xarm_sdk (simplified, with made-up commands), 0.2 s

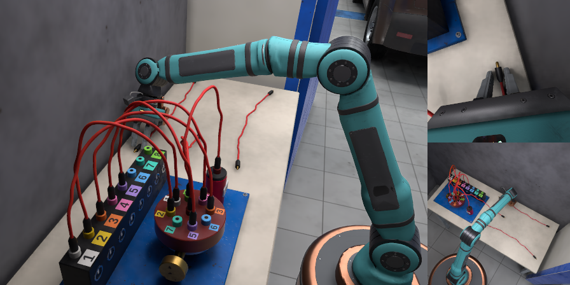R 878 -115 20, 11 44 -89, 97 -24 0, 24. Base. Camera 599 834 704, 4 -83 -56, -99 -10 7
arm.set_servo_cartesian([878.0, -114.6, 19.8, 179.9, -26.7, 76.0])
arm.set_gripper_position(185)
base.move(0.0, 0.0, 0.0)

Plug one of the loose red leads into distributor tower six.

arm.set_servo_cartesian([878.8, -114.5, 16.1, 179.7, -26.7, 76.1])
base.move(-0.1, -0.1, 0.0)
